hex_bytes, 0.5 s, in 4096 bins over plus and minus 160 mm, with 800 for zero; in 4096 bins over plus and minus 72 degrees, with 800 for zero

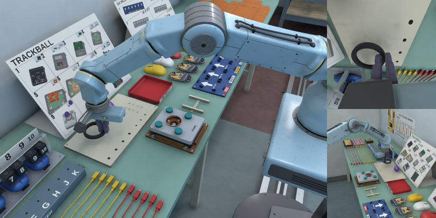R -195 616 631, 0 100 0, 98 0 -19, 8. Camera 680, 0 65 76, 100 0 0

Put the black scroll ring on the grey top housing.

A05CF274A800800800EC4
